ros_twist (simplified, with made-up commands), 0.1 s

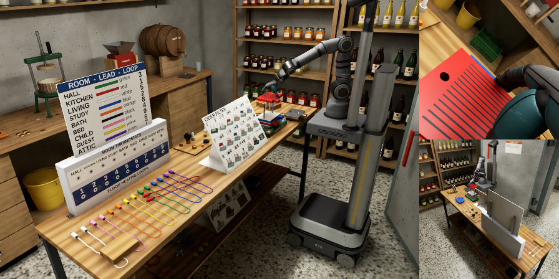R 417 196 208, 0 3 -100, 100 -2 0, 81, tips 13 -19 99, 18 92 102, 3 90 104. Base. Camera -371 1874 823, 54 -72 -44, -81 -58 -4

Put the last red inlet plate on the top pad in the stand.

twist: {linear: {x: 0.005, y: 0.001, z: -0.018}, angular: {x: 0.00, y: 0.00, z: 0.00}}
gripper: {position: 0.081}
thumb: {thumb_x: 0.000, thumb_y: 0.000, thumb_z: 0.000}
index: {index_x: 0.000, index_y: 0.000, index_z: 0.000}
middle: {middle_x: 0.000, middle_y: 0.000, middle_z: 0.000}
cmd_vel: {linear: {x: 0.000, y: 0.000}, angular: {z: 0.00}}
